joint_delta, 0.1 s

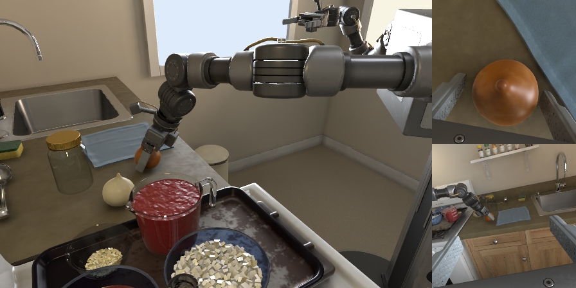R joints 7 60 47 128 -63 25 -90, 433 -382 325, 65 76 -7, 76 -65 2, 110. L joints 92 22 -104 52 -57 -5 -56, 779 288 29, 47 2 -88, 4 -100 0, 93. Torso joints 737. Camera 398 944 454, 24 -85 -46, -96 -27 0

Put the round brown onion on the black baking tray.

R500500501500500500500500 L493495498487509502494500
